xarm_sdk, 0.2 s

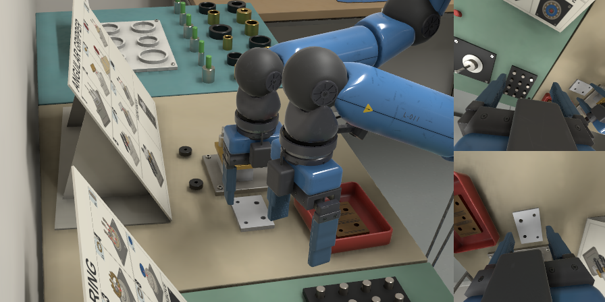R 524 -42 47, 0 0 -100, 100 1 0, 68. L 534 217 163, 0 0 -100, 24 -97 0, 94. Base. Camera 819 961 770, -20 -83 -52, -98 22 4
right.set_servo_cartesian([523.9, -42.4, 47.2, -179.9, 0.1, 90.4])
right.set_gripper_position(613)
left.set_servo_cartesian([533.8, 216.8, 162.5, 179.8, 0.1, 13.9])
left.set_gripper_position(850)
base.move(0.0, 0.0, 0.0)

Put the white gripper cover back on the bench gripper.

right.set_servo_cartesian([523.1, -42.2, 31.9, -179.9, 0.1, 90.3])
left.set_servo_cartesian([533.9, 216.7, 162.5, 179.8, 0.2, 13.9])
base.move(-0.1, 0.1, 0.0)
